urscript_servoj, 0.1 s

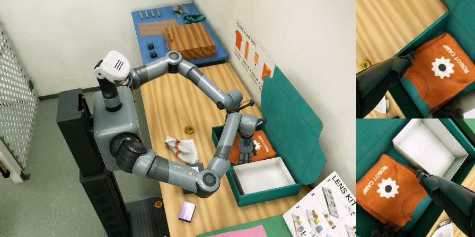R joints 58 38 -53 90 74 -92 147, 612 -45 97, -1 71 -71, -3 -71 -71, 26, tips 58 103 74, 33 140 101, 6 153 101, -22 144 97. L joints 85 43 -88 89 100 -68 150, 608 11 96, -2 -71 -70, 2 -70 71, 26, tips 58 -104 74, 33 -140 100, 6 -153 101, -22 -144 97. Torso joints 632. Base. Camera 150 -934 1214, 12 72 -69, 97 -22 -6
servoj([1.0114, 0.6681, -0.9169, 1.5713, 1.2954, -1.5981, 2.5635]) # right
rq_move(185) # right
set_thumb([0.058, 0.103, 0.074]) # right
set_index([0.033, 0.140, 0.101]) # right
set_middle([0.006, 0.153, 0.101]) # right
set_ring([-0.022, 0.144, 0.097]) # right
servoj([1.4892, 0.7579, -1.5383, 1.5579, 1.7375, -1.1875, 2.6151]) # left
rq_move(185) # left
set_thumb([0.058, -0.104, 0.074]) # left
set_index([0.033, -0.140, 0.100]) # left
set_middle([0.006, -0.153, 0.101]) # left
set_ring([-0.022, -0.144, 0.097]) # left
set_torso([0.632])
set_base([0.000, 0.000, 0.0000])

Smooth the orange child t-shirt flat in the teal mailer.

servoj([1.0348, 0.6388, -0.9486, 1.5289, 1.2801, -1.6245, 2.5683]) # right
set_thumb([0.058, 0.103, 0.073]) # right
set_index([0.033, 0.141, 0.097]) # right
set_middle([0.006, 0.152, 0.102]) # right
servoj([1.4994, 0.7068, -1.5582, 1.5073, 1.7297, -1.2306, 2.6244]) # left
rq_move(186) # left
set_index([0.033, -0.142, 0.097]) # left
set_middle([0.006, -0.154, 0.099]) # left
set_base([0.000, 0.000, 0.0001])
